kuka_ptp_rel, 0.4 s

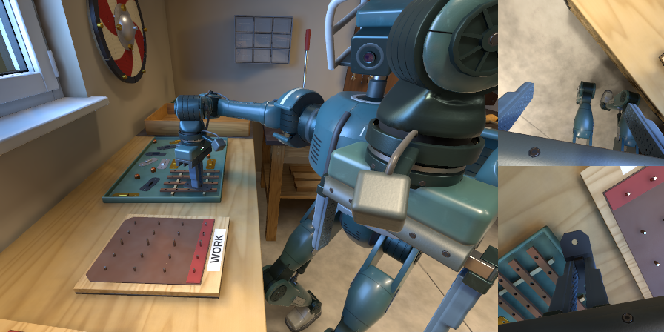R joints 88 62 -75 119 -84 103 -68, 383 -256 96, -1 0 -100, 81 59 -1, 11. L joints 142 47 -119 99 -55 97 -134, 415 243 250, 0 0 -100, 0 -100 0, 110. Torso joints 244. Base. Camera 613 307 455, -52 -72 -46, -82 58 2

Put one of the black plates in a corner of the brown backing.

R: PTP_REL {A1 0.62, A2 -14.64, A3 -2.91, A4 -9.70, A5 -2.77, A6 -1.34, A7 -8.77}
R: GRIP(0.0)
L: PTP_REL {A1 0.13, A2 -0.16, A3 0.10, A4 -0.32, A5 0.17, A6 0.27, A7 -0.09}
SET_torso({t1 -2.3})
